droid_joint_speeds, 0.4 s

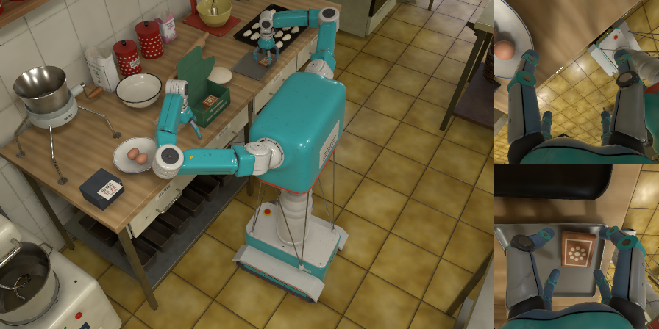R joints 65 96 -62 103 -79 83 71, 417 -488 33, 0 1 -100, -67 74 0, 87, tips 0 -50 123, 50 0 123, 0 50 123, -50 0 123. L joints 94 70 -59 114 -69 103 -21, 398 239 168, 0 0 -100, 0 -100 0, 126, tips 0 73 123, 73 0 123, 0 -73 123, -73 0 123. Torso joints 338. Base. Camera -467 1211 1446, 33 -56 -76, -87 -49 -3

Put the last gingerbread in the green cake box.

[-0.03, -0.01, -0.01, 0.00, -0.02, -0.03, 0.00, 0.39, 0.000, 0.020, 0.000, -0.021, 0.000, 0.000, 0.000, -0.019, 0.000, 0.019, 0.000, 0.000, 0.00, 0.00, 0.00, 0.00, 0.00, 0.00, 0.00, 0.03, 0.000, -0.020, 0.000, -0.020, 0.000, 0.000, 0.000, 0.020, 0.000, 0.020, 0.000, 0.000, 0.000, 0.000, 0.000, 0.000]
